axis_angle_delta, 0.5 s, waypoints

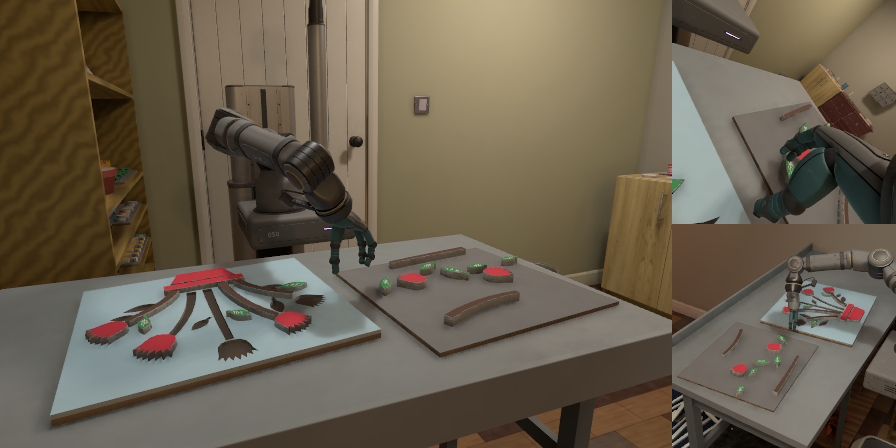R 517 35 67, 0 -2 -100, -39 92 -2, 60, tips 12 3 105, 18 75 106, 3 76 106. Base. Camera 1211 -233 329, -92 32 -24, 33 94 -2

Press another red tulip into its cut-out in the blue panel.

position: 0.8 12.1 -1.7; rotation: 0.41 0.12 0.90 2.7; thumb: 0.0 0.0 0.0; index: 0.0 0.0 0.0; middle: 0.0 0.0 0.0
base: 0.0 0.0 0.0
